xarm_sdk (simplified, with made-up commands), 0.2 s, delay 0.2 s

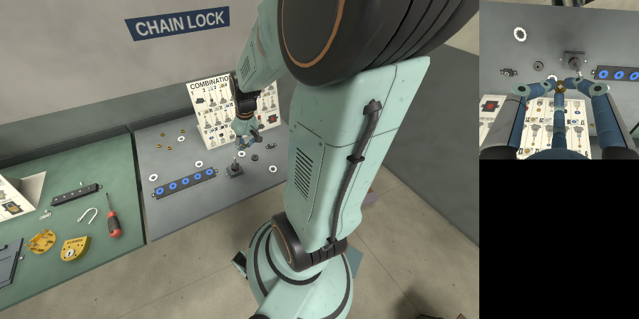R 312 -159 171, -1 -1 -100, 73 68 -2, 15, tips 0 -13 146, 15 8 146, -14 8 146. Base. Camera 23 159 672, 41 -41 -81, -71 -71 0
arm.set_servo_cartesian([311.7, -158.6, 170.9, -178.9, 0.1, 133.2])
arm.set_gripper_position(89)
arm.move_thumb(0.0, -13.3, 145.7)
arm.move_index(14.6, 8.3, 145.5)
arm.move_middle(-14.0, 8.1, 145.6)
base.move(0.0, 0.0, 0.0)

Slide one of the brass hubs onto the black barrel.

arm.set_servo_cartesian([326.5, -116.0, 179.7, -179.6, 0.0, 130.1])
arm.set_gripper_position(1)
arm.move_thumb(0.0, -3.5, 140.8)
arm.move_index(1.4, 1.2, 138.4)
arm.move_middle(-0.9, 0.5, 138.2)
